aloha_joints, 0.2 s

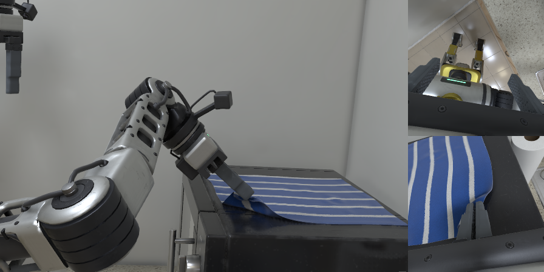R joints 145 69 -117 105 66 -96 69, 469 -464 308, 54 -54 -65, -70 -71 0, 2. L joints 157 -3 -101 55 -25 115 -113, 276 -42 443, 0 0 -100, 0 -100 0, 110. Torso joints 398. Camera -241 -927 536, 78 61 -17, 62 -78 7
[2.737, -0.049, -1.760, 0.963, -0.432, 2.010, -1.969, 1.00, 2.538, 1.206, -2.039, 1.829, 1.147, -1.669, 1.198, 0.02, 0.398]

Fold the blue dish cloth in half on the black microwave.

[2.735, -0.048, -1.761, 0.965, -0.432, 2.009, -1.970, 1.00, 2.528, 1.155, -2.004, 1.695, 1.182, -1.600, 1.056, 0.05, 0.398]
